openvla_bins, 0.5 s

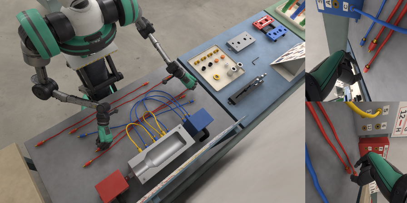R -284 241 1002, -58 71 41, 66 70 -28, 15, tips 15 26 124, 16 68 126, 7 44 74, -10 40 66, -21 39 60. L 260 -110 1239, 47 2 88, -58 -75 32, 15, tips 15 -25 124, 15 -68 126, 6 -43 74, -10 -40 66, -21 -39 60. Base. Camera 1068, 10 -45 -89

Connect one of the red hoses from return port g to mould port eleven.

128 132 138 128 128 128 40 128 128 128 128 128 128 128 128 128 128 128 128 128 128 128 122 134 141 127 125 125 41 128 128 128 128 128 128 128 128 128 128 128 128 128 128 128 128 128 128
